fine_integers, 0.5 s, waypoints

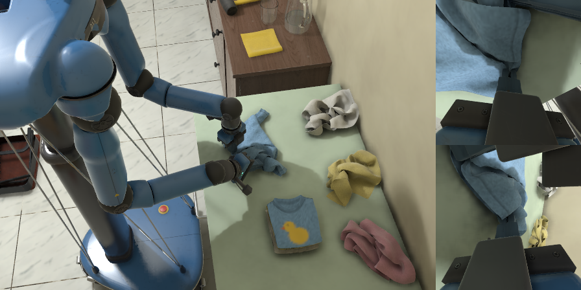R 483 -34 831, 72 42 -56, 48 28 83, 2. L 407 56 816, 0 0 -100, -81 -59 0, 3. Base. Camera 297 -898 2172, 4 58 -81, 99 -13 -5
48338,-3362,83057,12081,21029,11165,168,40732,5645,81577,-27986,14159,-5,296,0,0,0

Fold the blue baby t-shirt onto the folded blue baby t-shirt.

48211,-3673,85400,12561,20883,10883,0,41318,6480,84247,-27178,14889,-1090,0,8,19,3
